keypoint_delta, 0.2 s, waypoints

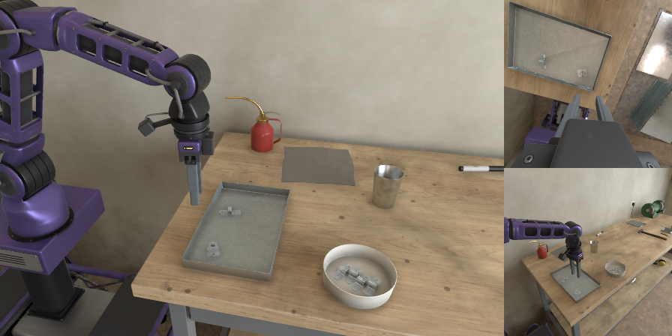R -113 467 661, -1 100 0, -2 0 -100, 30. Camera 652, 0 52 85, 100 0 0

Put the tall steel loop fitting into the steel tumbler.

R513550514498500500505500500
